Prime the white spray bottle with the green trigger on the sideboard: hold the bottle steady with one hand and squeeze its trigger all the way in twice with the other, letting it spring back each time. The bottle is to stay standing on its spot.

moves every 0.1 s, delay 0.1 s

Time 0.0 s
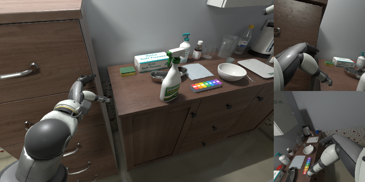C541 R581513329492559580599500510081t513490603i518589604m503590605r489590602l476588586e627496250 L474567332556546569558538428081t513510603i518411604m503411605r489410602l476412586e436610233

hold
R498505504500499501500 L507502501499500499500
R495512509500496502500 L517506502498501498500e509501504
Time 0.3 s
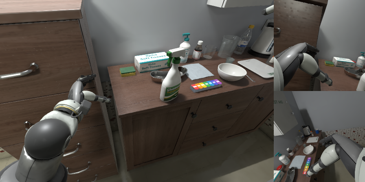C541 R581513330491559580599501511081t513490603i518589604m503590605r489590602l476588586e627497251 L476568332556546569558538428081t513510603i518411604m503411605r489410602l476412586e437611234

R491521516499494503500 L528511505496501498500e505498511
R488527522499492504500 L537514509494501497500e502494520
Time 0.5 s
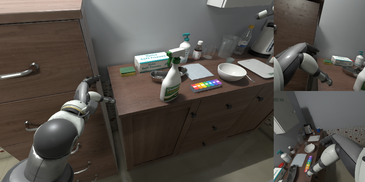C541 R579518333486560579599503515081t513490603i518589604m503590605r489590602l476588586e627499254 L482570333557547567558535426081t513510603i518411604m503411605r489410602l476412586e438610236

R486530525499490505500 L540517514493501496500e500491527
R486531525498490505500 L541517518493501496500e500488532
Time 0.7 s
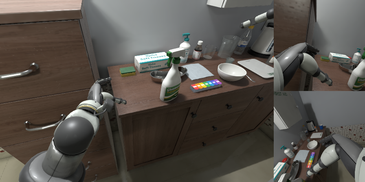C541 R575524338478559577597507522081t513490603i518589604m503590605r489590602l476588586e628503258 L491574336559549564558529424081t513510603i518411604m503411605r489410602l476412586e438608242

R485531525498490505500 L539516521494501496500e503486534
R485530526499490505500 L536515524494501496500e515489529
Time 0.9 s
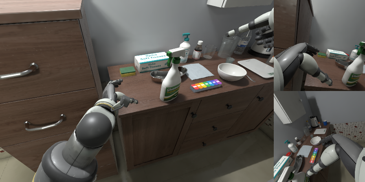C541 R572531344470560574595511530081t513490603i518589604m503590605r489590602l476588586e629507263 L500577341561550561559523423081t513510603i518411604m503411605r489410602l476412586e439605249

R485530525499490505500 L535515527493501496500e526493523
R485530525499490506500 L534515529493502496500e530492522
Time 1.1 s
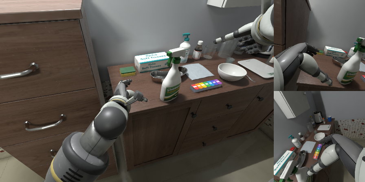C541 R568538349462559571592515537081t513490603i518589604m503590605r489590602l476588586e628511267 L507581347563551558559517421081t513510603i518411604m503411605r489410602l476412586e445604255

R484530525499491506500 L532515531493502496500e526489523
R483530526499491505500 L530514533494501496500e515481530
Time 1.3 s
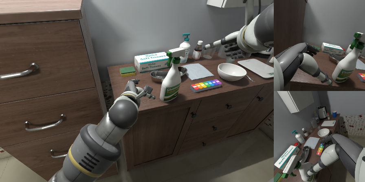C541 R564545355455558568588519543081t513490603i518589604m503590605r489590602l476588586e627512271 L515584354566552555558511419081t513510603i518411604m503411605r489410602l476412586e451601260

R483527524499491504500 L527513532494501496500e506474534
R484523521499491504500 L522513529494501497500e503473531
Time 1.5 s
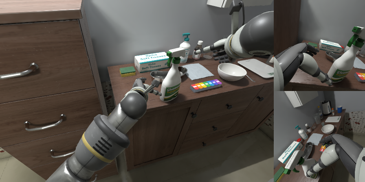C541 R560551360448557564585522548081t513490603i518589604m503590605r489590602l476588586e625510274 L521587361568552552558506419081t513510603i518411604m503411605r489410602l476412586e452596267

R486518517499493504500 L517510523496501498500e503476525
R490513513499495503500 L514509517497501498500e503481519
